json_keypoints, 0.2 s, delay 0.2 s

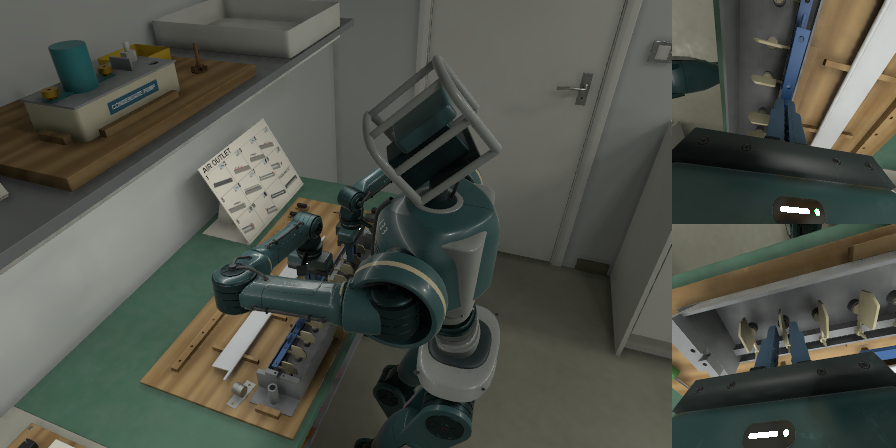R 312 -253 874, 0 0 -100, 1 100 0, 16. L 344 -35 921, 0 0 -100, 100 -1 0, 3. Base. Camera -109 844 1828, 32 -75 -58, -93 -37 -3
{"right": {"points": [311.6, -252.6, 993.9, 311.5, -270.8, 874.0, 311.9, -235.0, 873.9]}, "left": {"points": [343.9, -34.8, 1040.7, 355.2, -35.4, 920.7, 332.4, -35.2, 920.7]}, "base": [0.0, 0.0, 0.000]}

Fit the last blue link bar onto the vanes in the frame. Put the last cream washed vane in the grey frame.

{"right": {"points": [312.0, -262.2, 1033.4, 311.9, -285.4, 913.5, 312.4, -239.6, 913.3]}, "left": {"points": [344.3, -36.2, 1040.7, 354.2, -36.8, 920.7, 334.2, -36.6, 920.7]}, "base": [-0.1, 0.0, 0.000]}
